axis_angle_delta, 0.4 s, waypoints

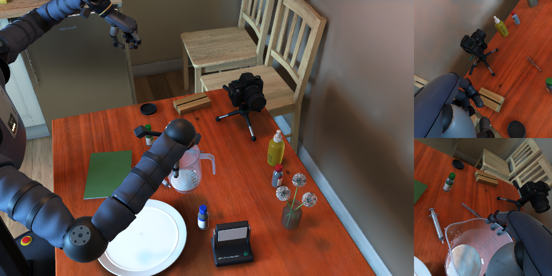R 555 -183 956, -7 3 -100, 38 93 0, 96, tips 15 -11 123, 22 112 120, 4 111 124, -12 107 122, -29 104 102. L 490 291 1059, 0 0 -100, -91 42 0, 7, tips 18 -31 106, 18 -63 107, 6 -43 74, -10 -40 66, -21 -39 60. Base. Camera 407 -983 1782, 20 71 -68, 96 -28 -1

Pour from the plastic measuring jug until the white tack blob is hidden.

right position: 2.2 0.9 -0.3; rotation: 0.00 -0.02 -1.00 17.5; gripper: 9.2; thumb: -0.5 2.7 0.2; index: -0.2 -2.2 0.6; middle: 0.1 -1.7 0.2; ring: 0.3 -1.3 0.2; little: 0.0 0.0 0.0
left position: 0.0 0.0 0.0; gripper: 0.7; thumb: 0.0 0.1 0.0; index: 0.0 0.0 0.0; middle: 0.0 0.0 0.0; little: 0.0 0.0 0.0
base: 0.0 0.0 0.0
